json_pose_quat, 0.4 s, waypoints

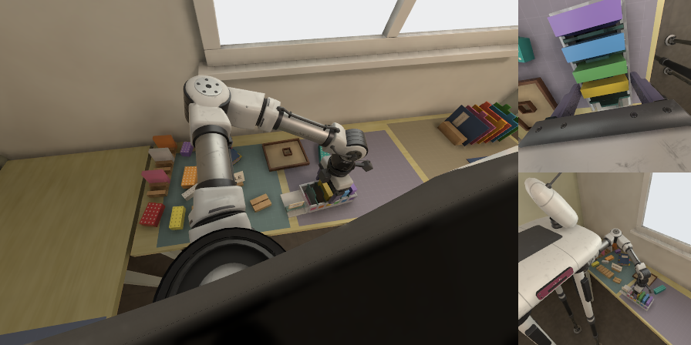R 455 -354 67, -1 1 -100, -100 9 1, 88. Base. Head -20 56. Camera 236 -25 647, 52 -19 -83, -35 -94 0
{"arm": {"position": [0.455, -0.354, 0.067], "rotation": [0.001, -0.675, 0.738, 0.005], "gripper": 0.088}, "base": [0.000, 0.000, 0.000], "head": [-0.355, 0.982]}

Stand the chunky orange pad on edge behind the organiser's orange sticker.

{"arm": {"position": [0.461, -0.348, 0.100], "rotation": [0.000, -0.678, 0.735, 0.005]}}
